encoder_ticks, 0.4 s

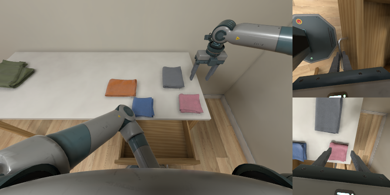R joints 96 50 -103 102 -88 81 53, 606 -312 1002, 0 0 -100, -3 -100 0, 80. L joints 47 -14 -135 121 29 -108 61, 157 -63 725, 34 0 -94, 94 0 34, 12. Torso joints 775. Base. Head 0 55. Camera 128 -2 1489, 57 0 -82, 0 -100 0
3138,2622,881,3210,1044,2972,2652,80,2580,1891,516,3427,2383,820,2739,12,775,0,0,2048,2048,2674

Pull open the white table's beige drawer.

3139,2622,881,3211,1044,2972,2652,80,2561,1881,509,3427,2383,811,2744,0,775,0,0,2048,2048,2673
